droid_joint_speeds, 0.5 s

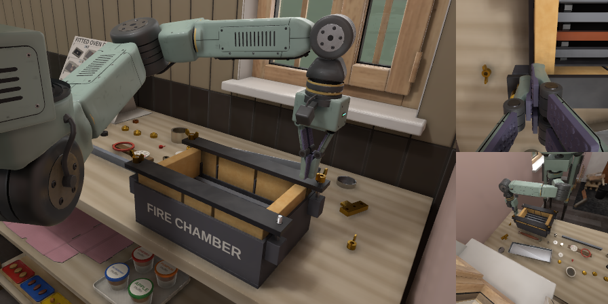R joints -29 107 79 104 71 96 103, 654 -204 167, 0 0 -100, 1 100 0, 0. Torso joints 614. Base. Camera 57 -407 463, 76 51 -41, 57 -82 6

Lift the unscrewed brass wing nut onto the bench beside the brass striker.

[0.14, 0.03, 0.02, -0.23, 0.01, 0.05, 0.09, 0.73, 0.000, 0.000, 0.000, 0.000]
